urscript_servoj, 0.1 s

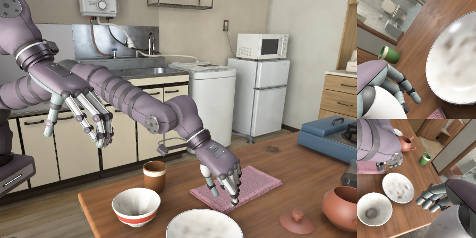R joints -27 10 4 112 -52 45 58, 576 -77 243, 0 0 -100, 100 0 0, 114, tips 15 -24 137, 21 109 141, 4 109 141, -13 110 136, -28 111 118. L joints -8 64 10 50 -36 29 -19, 875 78 44, 26 19 -95, -75 66 -7, 27, tips 15 -11 140, 15 -69 140, 7 -35 79, -9 -32 70, -22 -32 62. Torso joints 332. Camera 893 -524 442, -22 93 -30, 97 23 1
servoj([-0.4699, 0.1780, 0.0728, 1.9472, -0.9066, 0.7821, 1.0124]) # right
rq_move(0) # right
set_thumb([0.015, -0.024, 0.137]) # right
set_index([0.021, 0.109, 0.141]) # right
set_middle([0.004, 0.109, 0.141]) # right
set_ring([-0.013, 0.110, 0.136]) # right
set_little([-0.028, 0.111, 0.118]) # right
servoj([-0.1457, 1.1209, 0.1821, 0.8757, -0.6276, 0.5049, -0.3292]) # left
rq_move(196) # left
set_thumb([0.015, -0.011, 0.140]) # left
set_index([0.015, -0.069, 0.140]) # left
set_middle([0.007, -0.035, 0.079]) # left
set_ring([-0.009, -0.032, 0.070]) # left
set_little([-0.022, -0.032, 0.062]) # left
set_torso([0.332])

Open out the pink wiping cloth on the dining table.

servoj([-0.1438, 1.1204, 0.1863, 0.8777, -0.6268, 0.5059, -0.3337]) # left
rq_move(197) # left
set_thumb([0.015, -0.012, 0.140]) # left
set_index([0.015, -0.072, 0.141]) # left
set_middle([0.007, -0.035, 0.080]) # left
set_little([-0.022, -0.031, 0.062]) # left
